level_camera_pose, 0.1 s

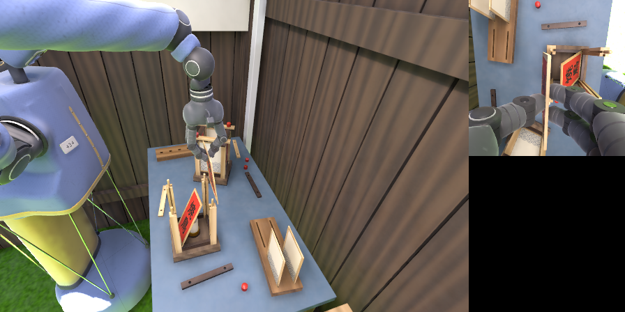R -65 428 590, 5 100 0, -96 5 -28, 0, tips 0 -12 176, 15 9 178, -15 10 178. Base. Camera 1626, 3 60 80, 100 -5 0
R484607397505600500404505472000t500500500i500500500m500500500 B500500500

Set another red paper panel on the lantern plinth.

R484608397t500512495i500490496m500491496
